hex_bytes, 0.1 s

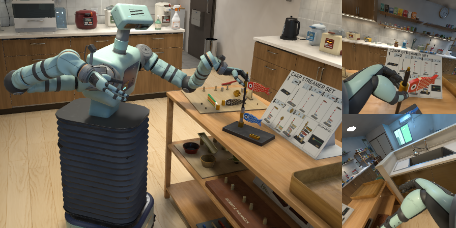R -150 389 1128, 85 39 35, 28 21 -94, 81, tips 13 -10 103, 18 89 104, 3 90 105. L 364 492 1562, 51 56 -66, -80 2 -60, 14, tips 12 -25 104, 20 -52 105, 5 -51 106. Base. Camera 732, 1 39 92, 100 -3 0

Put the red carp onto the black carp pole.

80080080080080080000080080080080080080080080080072980A8948227F97ECFFE800800800800800800800800800800800800
